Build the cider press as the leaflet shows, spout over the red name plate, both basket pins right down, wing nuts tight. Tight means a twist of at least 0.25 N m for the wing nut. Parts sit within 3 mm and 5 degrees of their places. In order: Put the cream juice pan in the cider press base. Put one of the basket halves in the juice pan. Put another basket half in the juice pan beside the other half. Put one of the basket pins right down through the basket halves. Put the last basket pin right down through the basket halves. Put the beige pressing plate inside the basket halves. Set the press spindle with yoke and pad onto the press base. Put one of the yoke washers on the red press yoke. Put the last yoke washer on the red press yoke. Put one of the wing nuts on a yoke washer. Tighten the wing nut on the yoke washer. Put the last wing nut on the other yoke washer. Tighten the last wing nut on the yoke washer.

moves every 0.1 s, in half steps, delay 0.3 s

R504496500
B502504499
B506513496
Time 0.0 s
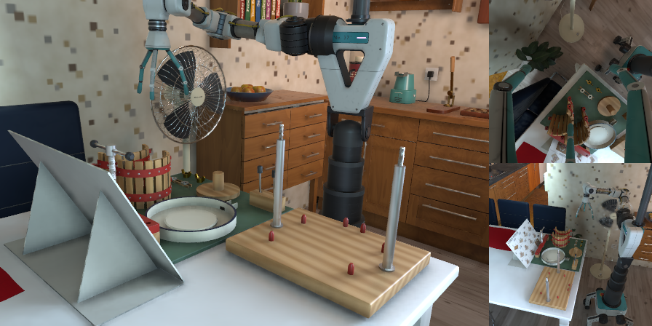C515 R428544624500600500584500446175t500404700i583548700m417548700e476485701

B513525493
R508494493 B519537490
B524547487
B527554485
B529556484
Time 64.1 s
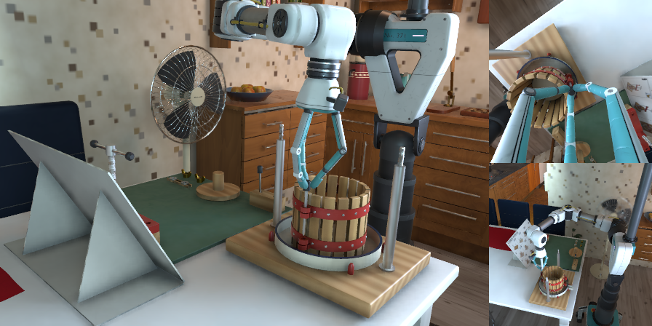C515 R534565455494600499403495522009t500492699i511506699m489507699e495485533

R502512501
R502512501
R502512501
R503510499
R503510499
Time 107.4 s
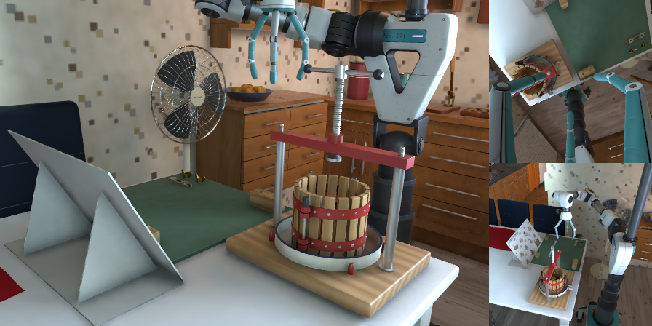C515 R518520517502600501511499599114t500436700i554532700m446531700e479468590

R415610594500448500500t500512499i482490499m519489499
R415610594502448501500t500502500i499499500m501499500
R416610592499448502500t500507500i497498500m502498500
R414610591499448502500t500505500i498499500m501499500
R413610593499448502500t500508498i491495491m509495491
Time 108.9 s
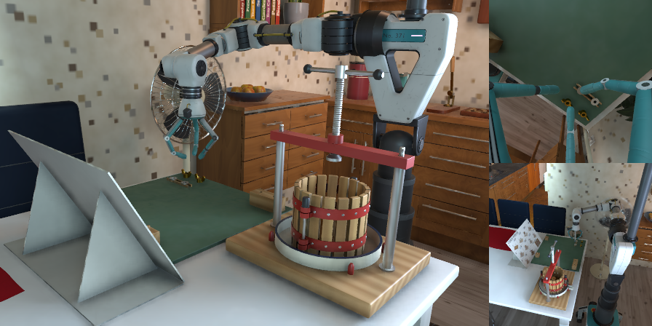C515 R461594577501600500414501550042t500472669i523513669m476514668e499493653

R496542507499496502500t500499500i502501500m499501499
Rt500498500i501500498m499501498
hold
Rt500498501m498501499
hold
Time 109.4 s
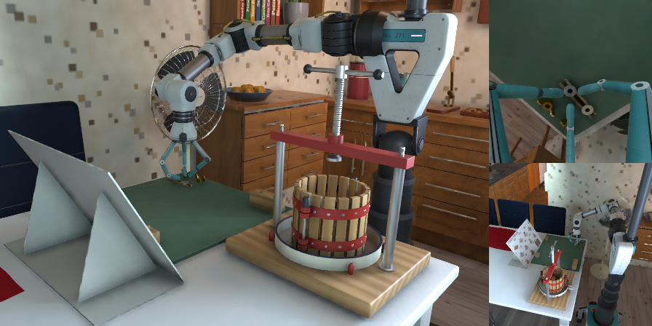C515 R454611584501600501408500538031t500478666i519511670m481511670e496495650

hold
hold
hold
R504496498
R502496497
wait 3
R504508500
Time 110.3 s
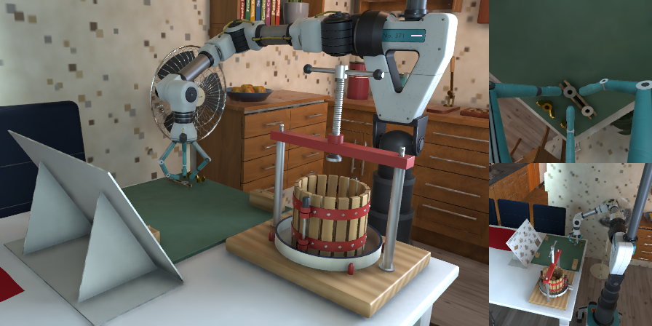C515 R454611584500600500408500538036t500475668i521512667m479512667e496495650

R504518500
R503524502
R502522501
R502516501
hold
hold
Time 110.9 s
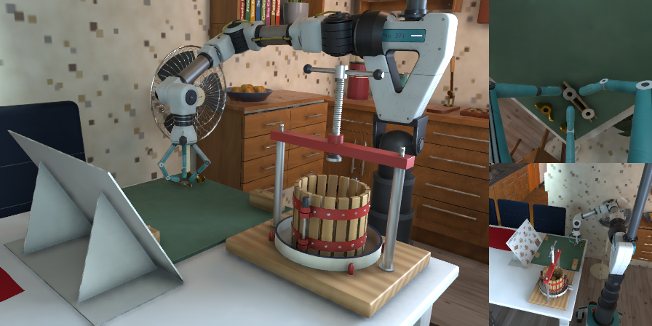C515 R454614584500600500408500538036t500475668i521512667m479512667e495495649

Rt500503500i498499500m502499500
Rt500505500i496498500m504498500
Rm504498500
Rt500504500i496498500m504498500
Rt500504500i496498500m504497500
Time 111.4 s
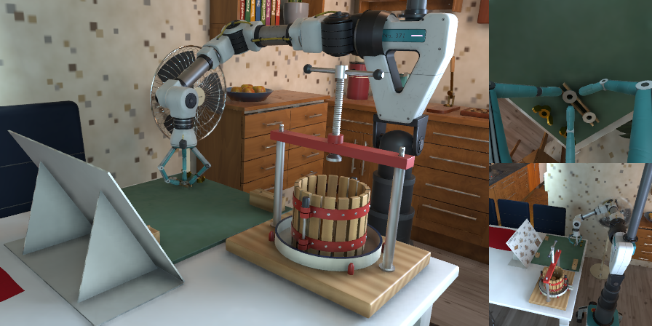C515 R454616584501600500408501538034t500477667i520512667m480512667e495496648

Rt500504500i496498500m504497500
Rt500504501i496498500m504497500
Rt500499501i496498500m500501500
Rt500501500i498499499m502499499
Rt500503498i496497497m505497497
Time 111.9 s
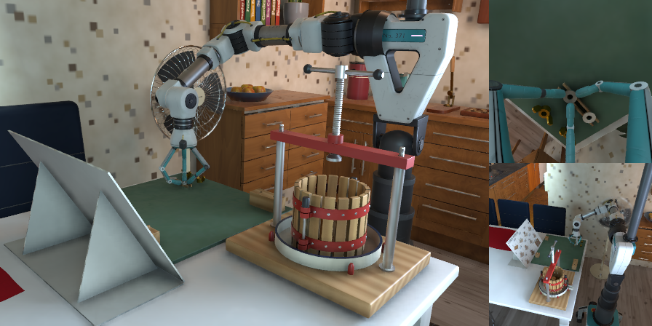C515 R454616584500600500408500538020t500484667i514508667m486508668e495496648

R504496500
R504488500i496497498
R504478500
R503470499
R503470499
R503478499
